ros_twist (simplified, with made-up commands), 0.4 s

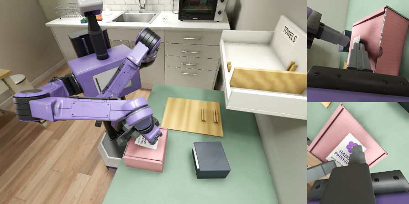R 543 -32 897, -4 23 -97, 99 16 0, 0. L 473 -71 886, 91 23 -33, -27 -26 -93, 0. Base. Camera 838 -204 1418, -62 39 -68, 58 82 -6

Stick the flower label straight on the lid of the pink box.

right_twist: {linear: {x: -0.014, y: 0.016, z: -0.044}, angular: {x: 0.00, y: 0.00, z: 0.00}}
right_gripper: {position: 0.000}
left_twist: {linear: {x: 0.001, y: 0.001, z: -0.001}, angular: {x: 0.00, y: 0.00, z: 0.00}}
left_gripper: {position: 0.000}
cmd_vel: {linear: {x: 0.000, y: 0.000}, angular: {z: 0.000}}
